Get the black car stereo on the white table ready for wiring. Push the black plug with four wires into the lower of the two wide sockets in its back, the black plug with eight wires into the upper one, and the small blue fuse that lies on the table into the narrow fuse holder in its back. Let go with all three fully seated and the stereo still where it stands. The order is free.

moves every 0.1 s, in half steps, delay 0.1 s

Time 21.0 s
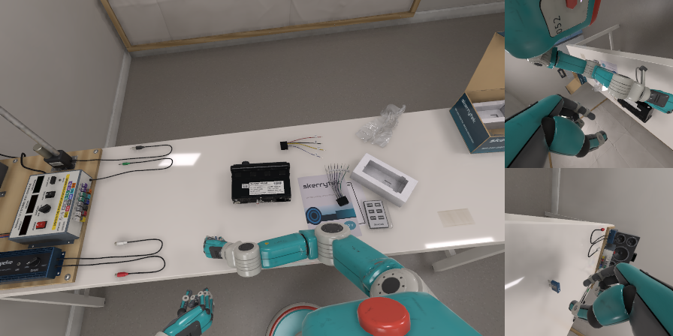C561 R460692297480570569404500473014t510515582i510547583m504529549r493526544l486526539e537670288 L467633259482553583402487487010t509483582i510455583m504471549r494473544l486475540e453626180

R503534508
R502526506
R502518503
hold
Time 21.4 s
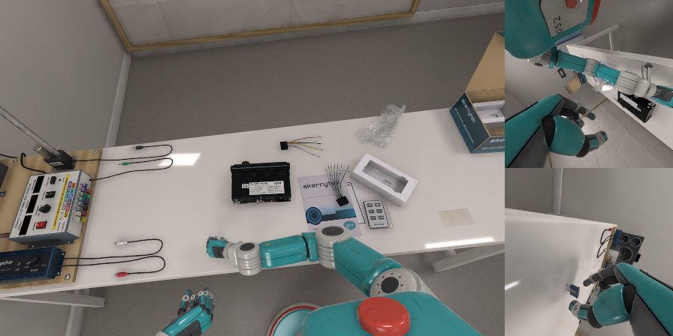C561 R460699299480570569404500472014t510515582i510547583m504529549r493526544l486526539e537671287 L467633259482553583402487487010t509483582i510455583m504471549r494473544l486475540e453626180

R503502500
hold
hold
Rt500505500i500495500
hold
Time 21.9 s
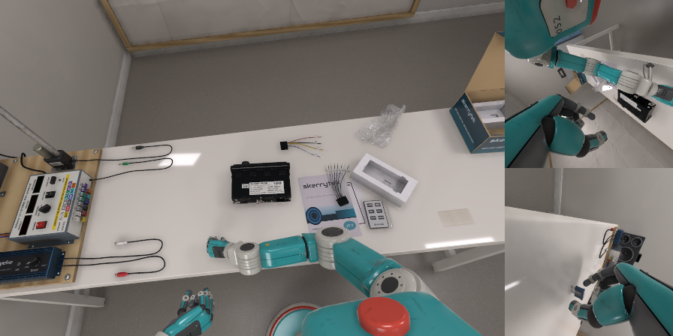C561 R460700299480570569404500472013t510515582i510547583m504529549r493526544l486526539e537671286 L467633259482553583402487487010t509483582i510455583m504471549r494473544l486475540e453626180

R502496499t500505500i500495500
Rt499504500i500495500
Rt500503500i501495500
Rt500504500i501494500
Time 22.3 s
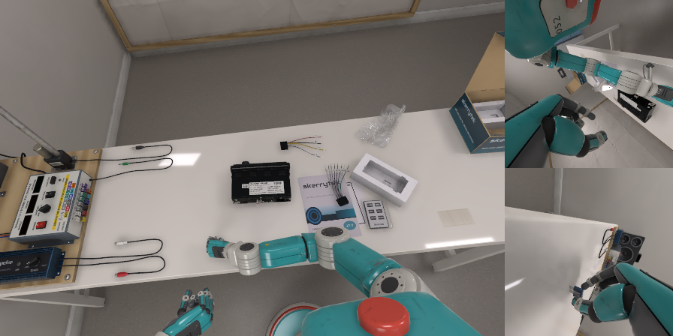C561 R460700299480570569404500472004t510521582i510541583m504529549r493526544l486526539e537671286 L467633259482553583402487487010t509483582i510455583m504471549r494473544l486475540e453626180

Rt500504500i500494500
Rt500504500i500494499
Rt500505500
Rt501505498i501494498m500500499r500500499
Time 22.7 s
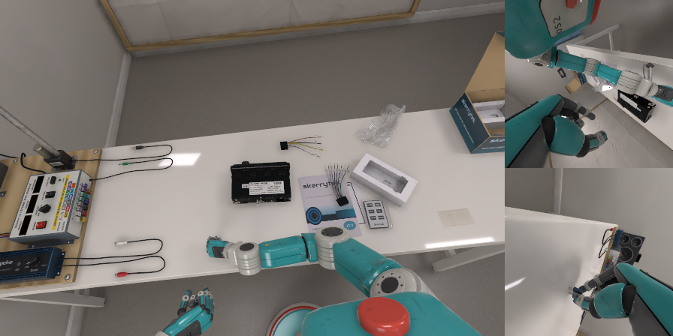C561 R460700299480570569404500472000t510523583i511536583m504529549r493526544l486526539e537671286 L467633259482553583402487487010t509483582i510455583m504471549r494473544l486475540e453626180

R504496499t501506498i501494498m500500498r500500498l501500499
R506474501502496499500t501507497i501492497l501500498
R510454503501494494500m500500498r500500498
R515454504502486486500m500500498
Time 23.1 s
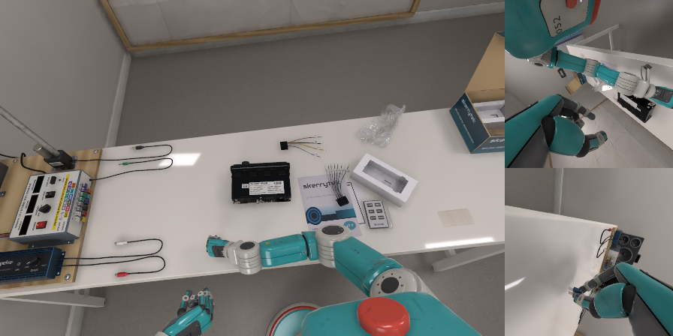C561 R460697299479569569404501471000t510524582i511535583m504529548r493526542l486526538e537670287 L467633259482553583402487487010t509483582i510455583m504471549r494473544l486475540e453626180

R522468506502480479500
R526480508504476475500
R526486508503474473500
R526488508504474472500
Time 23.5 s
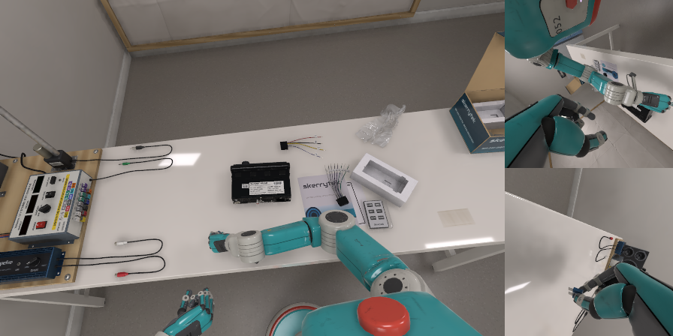C561 R465691301481571567411516457000t510524582i511535583m504529546r493526541l486526537e539665294 L467633259482553583402487487010t509483582i510455583m504471549r494473544l486475540e453626180

R525490507504474472500
R525492507503474473500
R526492508503474473500
R526492508504474472500
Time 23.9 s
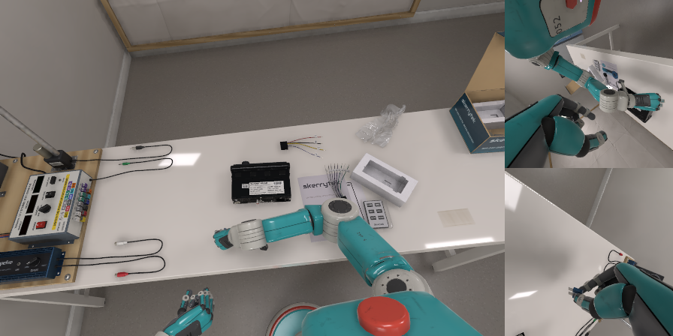C561 R469689302482574565426534442000t510524582i511535583m504529546r493526541l486526537e540659299 L467633259482553583402487487010t509483582i510455583m504471549r494473544l486475540e453626180

R526494505504474472500
R526494505503474473500
R525494507503474473500
R525496507504474472500
